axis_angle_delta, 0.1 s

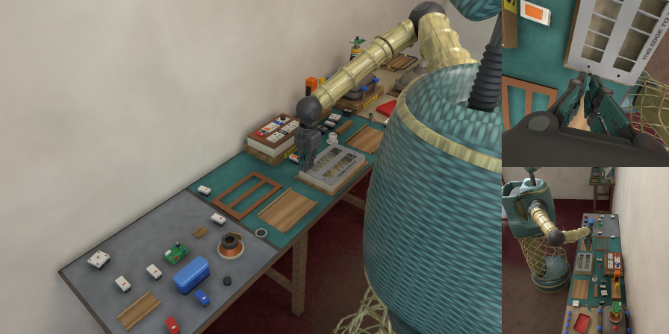R 517 -348 97, 0 0 -100, -98 18 0, 8. Camera 63 655 933, 46 -65 -61, -84 -54 -6

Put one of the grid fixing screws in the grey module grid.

position: 0.0 0.0 -0.3; gripper: 0.0
